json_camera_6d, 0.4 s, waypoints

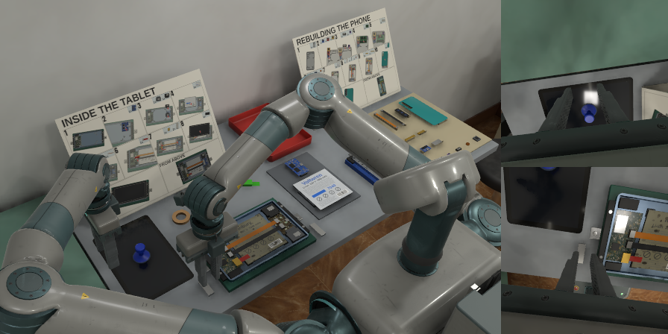R -96 254 1188, -3 74 67, 81 -37 46, 24. L -332 203 1191, -3 75 66, -59 -55 59, 50. Camera 1022, 3 -75 -66
{"right": {"position": [-0.096, 0.254, 1.188], "rotation": [-0.590, -0.553, 0.589, 0.807, -0.374, 0.458], "gripper": 0.024}, "left": {"position": [-0.332, 0.203, 1.191], "rotation": [-0.806, 0.372, -0.461, -0.591, -0.546, 0.594], "gripper": 0.050}}

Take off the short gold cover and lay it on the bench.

{"right": {"position": [-0.038, 0.220, 1.227], "rotation": [-0.589, -0.552, 0.589, 0.807, -0.373, 0.457], "gripper": 0.024}, "left": {"position": [-0.332, 0.202, 1.192], "rotation": [-0.806, 0.370, -0.461, -0.591, -0.547, 0.594], "gripper": 0.050}}
